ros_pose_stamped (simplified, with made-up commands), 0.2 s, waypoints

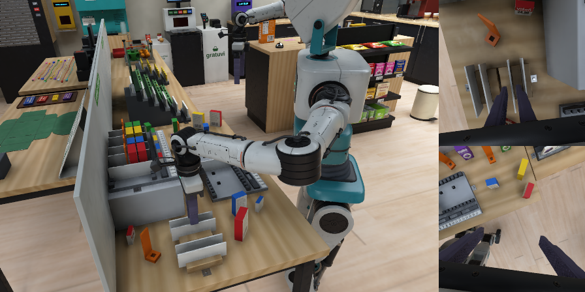R 400 -334 291, 0 0 -100, 0 -100 0, 128. L 417 423 86, 0 0 -100, 51 -86 0, 20. Base. Camera 176 1070 706, 20 -85 -49, -98 -22 -3
right_pose: {position: {x: 0.4002, y: -0.3341, z: 0.2909}, orientation: {x: -1.000, y: 0.000, z: 0.000, w: 0.000}}
right_gripper: {position: 0.1280}
left_pose: {position: {x: 0.4171, y: 0.4233, z: 0.0859}, orientation: {x: 0.965, y: 0.263, z: -0.001, w: 0.002}}
left_gripper: {position: 0.0197}
base: {forward: 0.0000, left: 0.0000, turn_left: 0.000}

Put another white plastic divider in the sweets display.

right_pose: {position: {x: 0.3993, y: -0.3338, z: 0.2919}, orientation: {x: -1.000, y: 0.000, z: 0.000, w: 0.000}}
left_pose: {position: {x: 0.4171, y: 0.4233, z: 0.0609}, orientation: {x: 0.966, y: 0.260, z: 0.002, w: 0.000}}
base: {forward: -0.0002, left: 0.0000, turn_left: 0.000}
